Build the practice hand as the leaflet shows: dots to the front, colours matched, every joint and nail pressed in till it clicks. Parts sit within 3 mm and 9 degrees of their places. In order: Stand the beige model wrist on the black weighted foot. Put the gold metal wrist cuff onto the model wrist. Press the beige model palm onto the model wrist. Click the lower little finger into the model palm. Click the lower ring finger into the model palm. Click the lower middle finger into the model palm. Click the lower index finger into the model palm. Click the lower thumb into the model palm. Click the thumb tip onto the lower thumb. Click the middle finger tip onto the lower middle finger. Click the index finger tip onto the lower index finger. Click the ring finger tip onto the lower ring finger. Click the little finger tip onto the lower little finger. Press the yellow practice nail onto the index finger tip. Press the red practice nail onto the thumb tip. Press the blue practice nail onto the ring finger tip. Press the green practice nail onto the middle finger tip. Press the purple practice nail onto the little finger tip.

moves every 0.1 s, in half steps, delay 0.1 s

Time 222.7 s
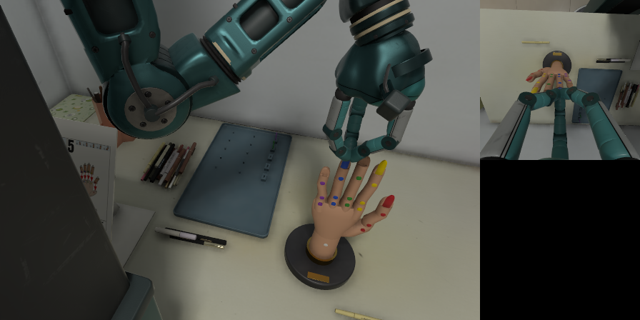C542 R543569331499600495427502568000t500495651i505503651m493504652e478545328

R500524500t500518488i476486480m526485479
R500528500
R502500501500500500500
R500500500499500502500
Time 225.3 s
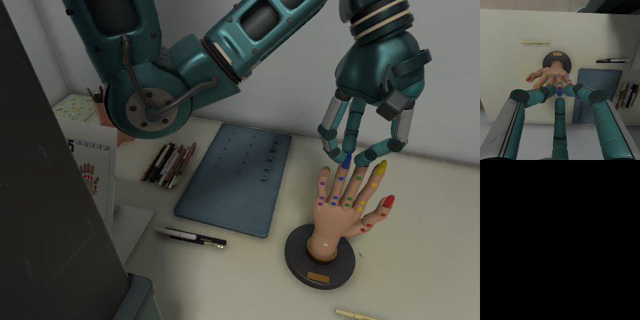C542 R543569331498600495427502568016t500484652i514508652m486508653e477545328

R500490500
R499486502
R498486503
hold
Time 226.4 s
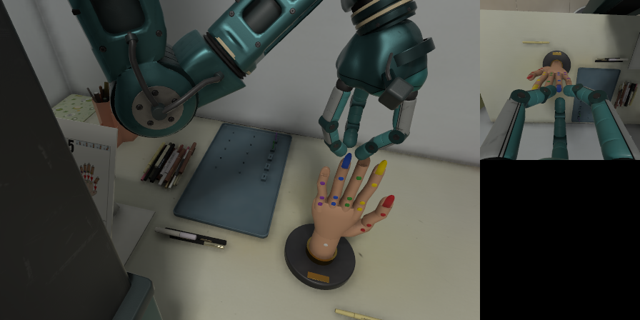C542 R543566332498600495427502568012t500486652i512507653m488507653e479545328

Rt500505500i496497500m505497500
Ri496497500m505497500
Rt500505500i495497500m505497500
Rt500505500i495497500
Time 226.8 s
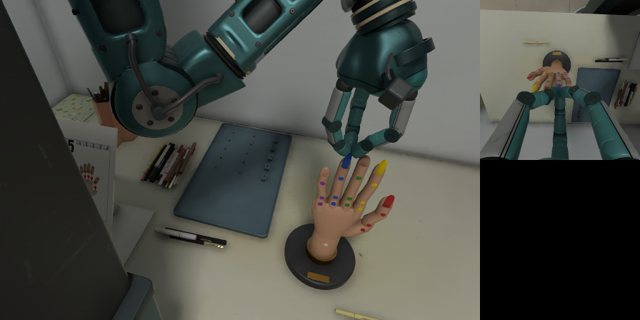C542 R543566332498600495427502568001t500491653i508505653m493504654e479545328

Rt500504498i494497497m507496496
Rt500505497i493496496m508496495
Rt500505497m507496496
Rt500506498m507496496
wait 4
R502500501t500505497
R503502502
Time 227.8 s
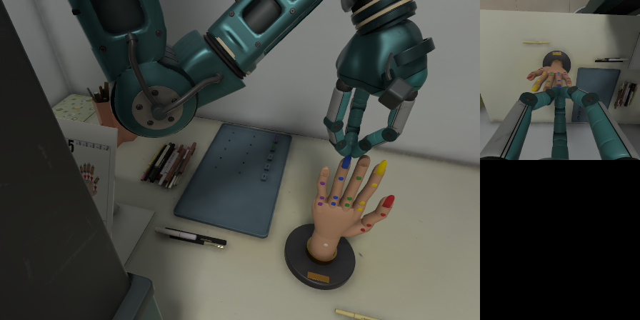C542 R543566332498600495427502568000t500492653i507504653m494504654e479545328

R503504502m506496496
R502508501
R500508500t500504498
R500510500
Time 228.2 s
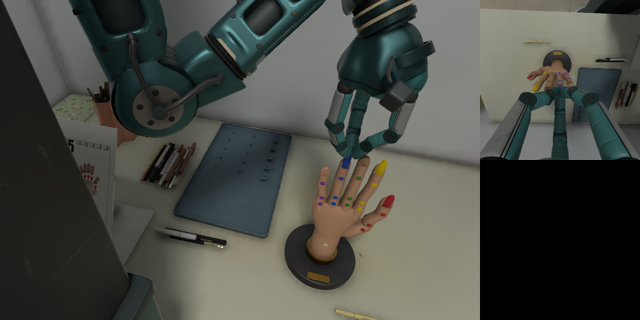C542 R544567332498600495427502568000t500493653i506504653m494503653e479545328

R500510500t500504498i493496496m508495496
R498512499
R498516499501500503500t500505498
R500518500
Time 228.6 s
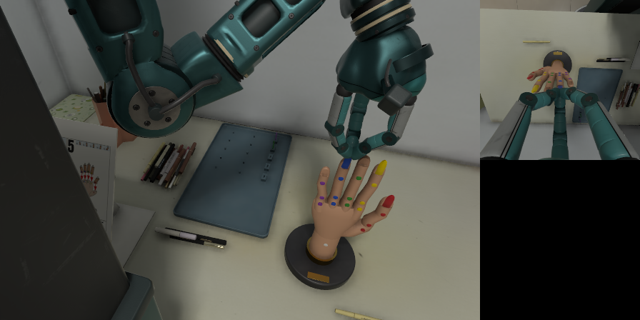C542 R544568332499600495427503568000t500494652i504503652m498501651e478545328

R499522502
R499524502
R503502502500500500500
R500500500499500502500
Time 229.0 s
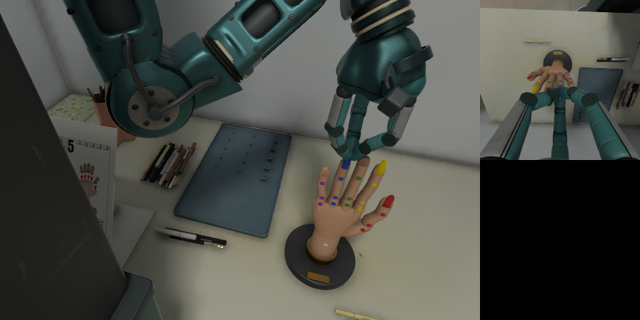C542 R544568332499600495427502568000t500494652i505503652m498501651e478545328

hold
hold
hold
hold
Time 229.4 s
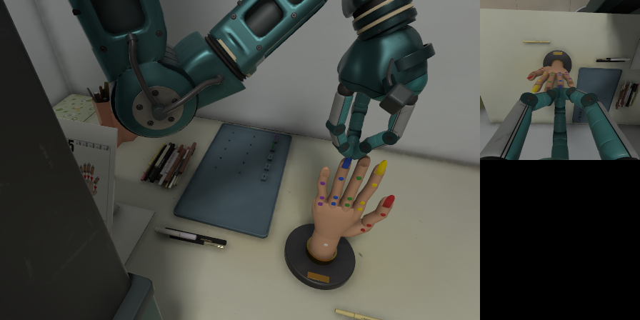C542 R544567332498600495427502568000t500495652i504502652m497502652e479545328

hold
R502500501
hold
Rm508495495
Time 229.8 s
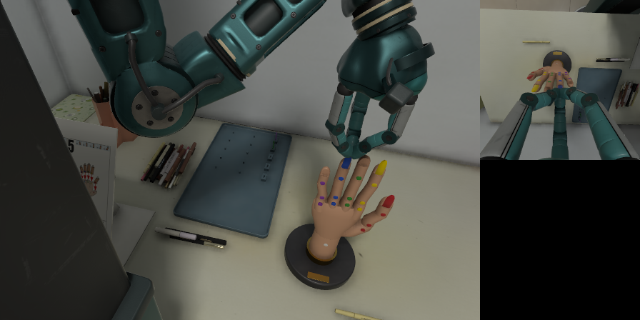C542 R544567332498600495427502568000t500495652i505503652m496502653e479545328

hold
hold
R500500500
hold
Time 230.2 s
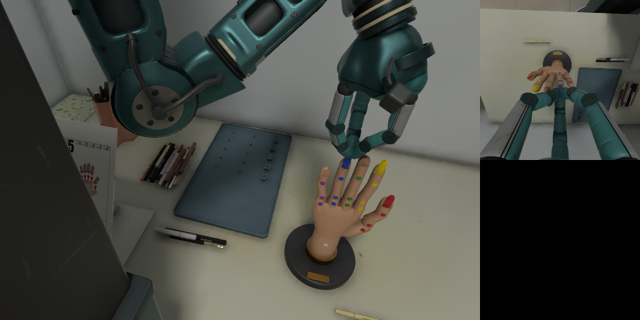C542 R544567332498600495427502568000t500495652i505503652m496502653e479545328

Rt500504497i494496496m507496495
Rt500503497
Rt500502498i495497496m506497496
Rt500498498i499500497m501499497
Rt500492500i506504499m493504499
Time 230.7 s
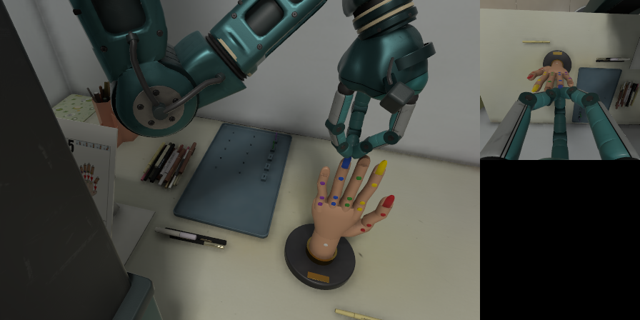C542 R544567332498600495427502568000t500494652i506504653m495503653e479545328

Rt500489500i509505500m490506500
hold
Rt500495501
Rt500499500i501501500m498501500
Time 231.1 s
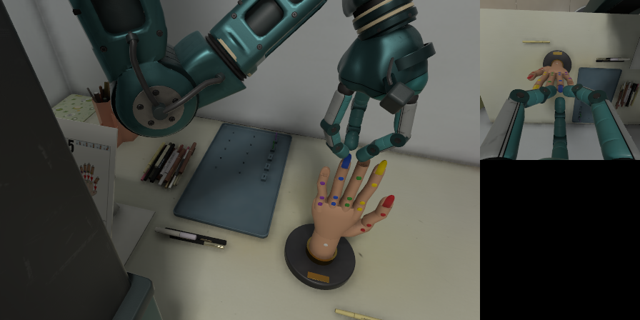C542 R544567332498600495427502568016t500483652i514508652m486508652e479545328

Rt500501500
R499498502m501499500
R498492503500496500500i499499500
R497490510500492500500
R495494525501482498500t500501501
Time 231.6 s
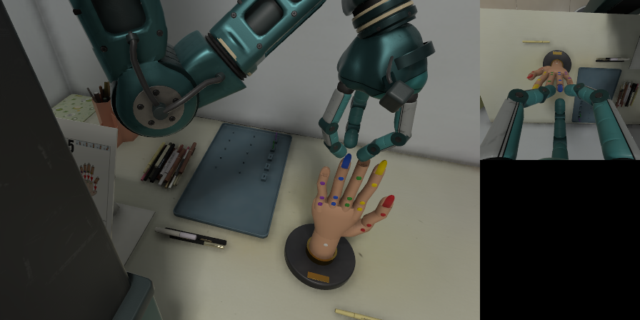C542 R544567333498600495426502567018t500483652i515509652m485509653e479545328

R494502543502472497500
R492514558502466497500
R490528570502460497500t500501500i499499500m501499500
R488542585503452499500
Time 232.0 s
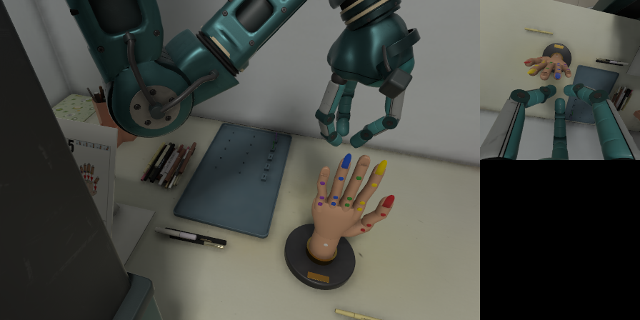C542 R543567340501600495415503553016t500484653i514508652m486508653e477545329

R485552600503448502500
R484558606503444502500
R480560608504444500500
R480562608504444500500
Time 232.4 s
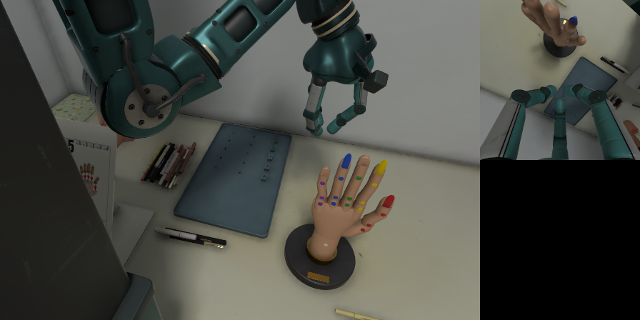C542 R540577360502600497402502520014t500485652i513508652m487508653e473545328

R479562605505442498500
R480562604504442498500
R480564604504444498500
R480568604504444498500
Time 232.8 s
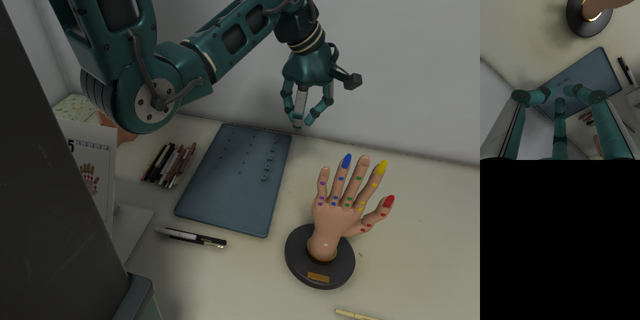C542 R536590382503600499402503479014t500485652i513508652m487508653e473545330

R481572602504446498500
R481574598504448498500
R483576587504452498500
R487574568504462498500
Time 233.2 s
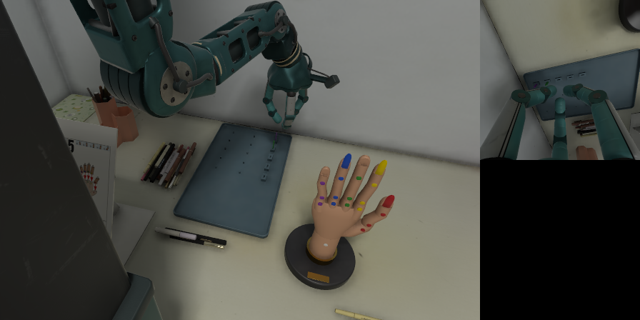C542 R531605403504600501418504444014t500485652i513508652m487508653e477544338

R490568550504472498500
R494558531503482499500
R497548517503490499500
R501534507
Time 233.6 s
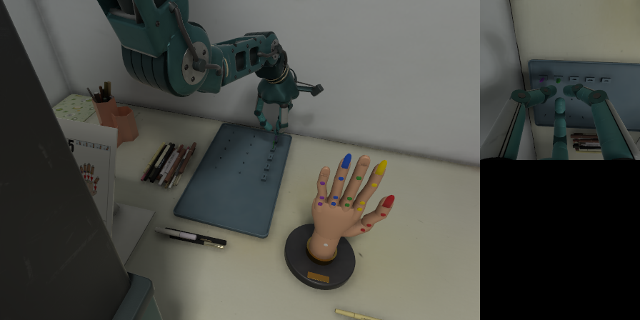C542 R529619414505600503432505427014t500485652i513508652m487508653e481542346

R501520503
R500510500
R500506500
hold
